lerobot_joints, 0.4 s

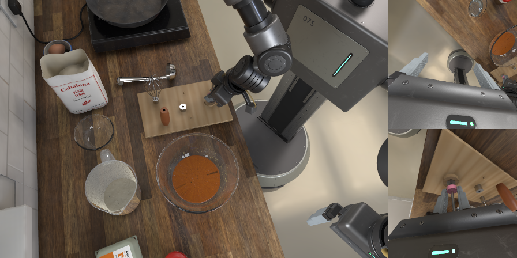R joints 131 -4 -121 128 -67 25 106, 389 -152 51, 9 -45 -89, 98 20 0, 23. L joints 145 12 -146 68 -84 62 120, 559 297 291, 0 0 -100, 0 -100 0, 110. Torso joints 654. Base. Camera 765 116 800, -31 -27 -91, -72 70 4
{"right_j1.pos": 131.5, "right_j2.pos": -4.0, "right_j3.pos": -120.5, "right_j4.pos": 127.7, "right_j5.pos": -67.3, "right_j6.pos": 25.1, "right_j7.pos": 105.7, "right_grip.pos": 21, "left_j1.pos": 144.9, "left_j2.pos": 12.2, "left_j3.pos": -146.5, "left_j4.pos": 67.6, "left_j5.pos": -83.7, "left_j6.pos": 62.4, "left_j7.pos": 120.3, "left_grip.pos": 100, "t1.pos": 654.1, "forward.pos": 0.0, "left.pos": 0.0, "turn_left.pos": 0.0}

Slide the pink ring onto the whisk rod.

{"right_j1.pos": 129.8, "right_j2.pos": -4.7, "right_j3.pos": -121.5, "right_j4.pos": 128.0, "right_j5.pos": -66.8, "right_j6.pos": 23.2, "right_j7.pos": 106.8, "right_grip.pos": 34, "left_j1.pos": 144.9, "left_j2.pos": 12.1, "left_j3.pos": -146.5, "left_j4.pos": 67.6, "left_j5.pos": -83.7, "left_j6.pos": 62.4, "left_j7.pos": 120.3, "left_grip.pos": 100, "t1.pos": 654.1, "forward.pos": -0.1, "left.pos": 0.0, "turn_left.pos": 0.0}
